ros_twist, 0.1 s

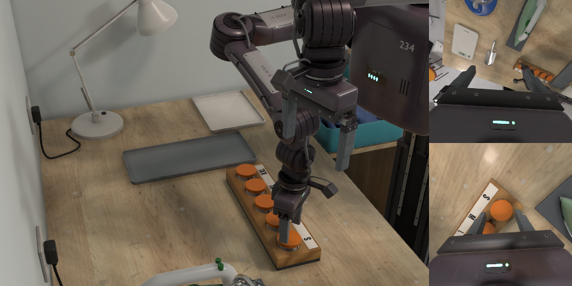R 405 -11 884, 0 0 -100, 90 43 0, 65. L 558 180 1269, 0 0 -100, 0 -100 0, 110. Base. Camera 1148 722 1774, -49 -68 -53, -81 59 -1

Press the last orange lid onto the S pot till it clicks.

right_twist: {linear: {x: -0.033, y: -0.105, z: 0.181}, angular: {x: 0.00, y: 0.00, z: 0.00}}
right_gripper: {position: 0.065}
left_twist: {linear: {x: 0.000, y: 0.000, z: 0.000}, angular: {x: 0.00, y: 0.00, z: 0.00}}
left_gripper: {position: 0.110}
cmd_vel: {linear: {x: 0.000, y: 0.000}, angular: {z: 0.00}}
